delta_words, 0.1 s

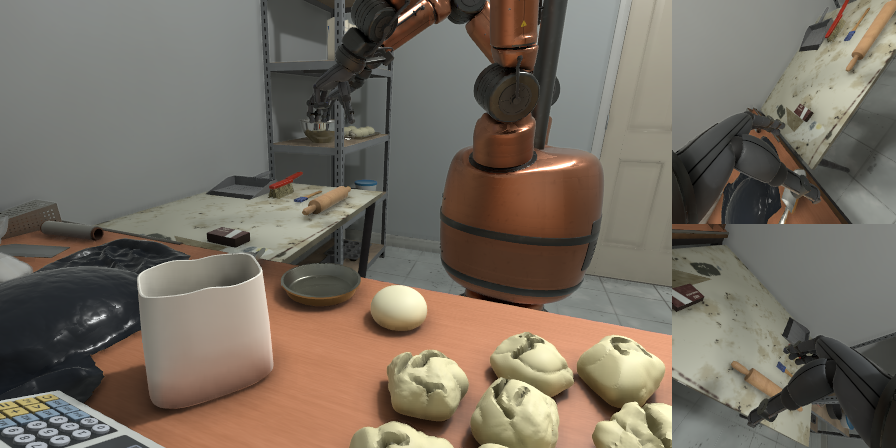R 2 63 1266, 0 100 0, -83 0 56, 81, tips 13 -10 103, 18 89 104, 3 90 105, -11 90 102. L -8 42 895, 0 100 0, 83 0 -56, 81, tips 13 11 103, 20 -89 104, 5 -89 105, -9 -33 58. Camera 341, 0 30 95, 100 0 0

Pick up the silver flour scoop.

R right 0 L left 8 down 8 near 7 tipaway 1 ccw 1 tipright 1t500500500i500500500m500500500r500499498
